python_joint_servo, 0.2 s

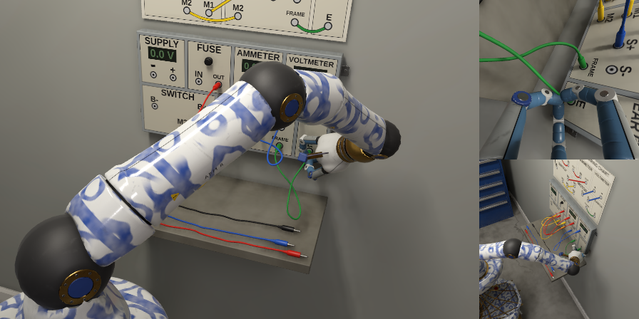R joints 38 56 3 67 60 65 -80, 681 -201 952, 57 58 -58, 72 -2 69, 1, tips 0 -2 133, 12 4 133, -10 5 132. Torso joints 519. Base. Camera -290 -312 1456, 85 25 -47, 30 -95 5
arm.servo_j([0.655, 0.971, 0.052, 1.163, 1.041, 1.127, -1.402])
arm.gripper.move(0.001)
arm.move_thumb(0.000, -0.002, 0.133)
arm.move_index(0.012, 0.004, 0.133)
arm.move_middle(-0.010, 0.005, 0.132)
torso.move(0.519)
base.move(0.000, 0.000, 0.000)

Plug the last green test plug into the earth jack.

arm.servo_j([0.645, 0.983, 0.052, 1.137, 1.039, 1.127, -1.385])
arm.gripper.move(0.000)
arm.move_thumb(0.000, 0.004, 0.130)
arm.move_index(0.005, 0.003, 0.129)
arm.move_middle(-0.005, 0.003, 0.130)
